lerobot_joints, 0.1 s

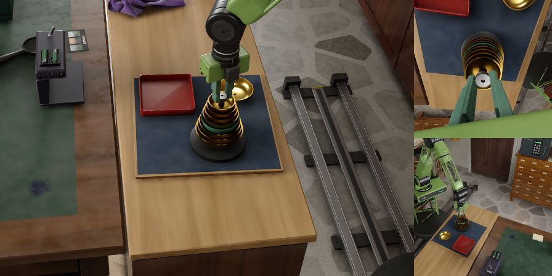R joints -5 29 115 0 36 -132, 739 58 171, -1 0 -100, -68 -74 0, 24. Torso joints 581. Camera 399 1276 1332, 20 -67 -72, -94 -34 5
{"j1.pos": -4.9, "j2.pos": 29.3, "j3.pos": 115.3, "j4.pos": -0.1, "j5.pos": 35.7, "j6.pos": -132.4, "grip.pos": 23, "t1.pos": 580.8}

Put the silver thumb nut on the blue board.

{"j1.pos": -5.0, "j2.pos": 29.2, "j3.pos": 115.3, "j4.pos": -0.2, "j5.pos": 35.7, "j6.pos": -152.2, "grip.pos": 20, "t1.pos": 580.8}
